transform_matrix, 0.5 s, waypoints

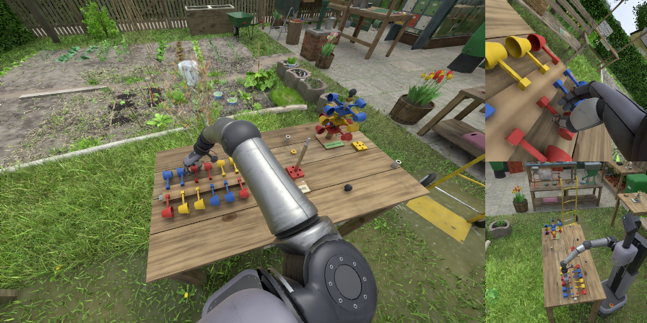R 594 -98 56, -8 3 -100, 30 95 0, 16, tips 13 25 104, 20 54 105, 5 55 105, -8 34 55. Base. Head -33 50. Camera 116 -43 646, 54 -35 -77, -54 -84 0
matrix: -0.950 0.301 -0.079 0.594 0.300 0.954 0.027 -0.098 0.083 0.002 -0.997 0.056; gripper: 0.016; thumb: 0.013 0.025 0.104; index: 0.020 0.054 0.105; middle: 0.005 0.055 0.105; ring: -0.008 0.034 0.055
base: 0.000 0.000 0.000
head: -0.576 0.871

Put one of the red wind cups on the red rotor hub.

matrix: -0.950 0.301 -0.077 0.593 0.300 0.953 0.027 -0.098 0.081 0.003 -0.997 0.039; gripper: 0.015; thumb: 0.013 0.027 0.104; index: 0.020 0.052 0.105; middle: 0.005 0.052 0.105; ring: -0.008 0.033 0.055
head: -0.573 0.871
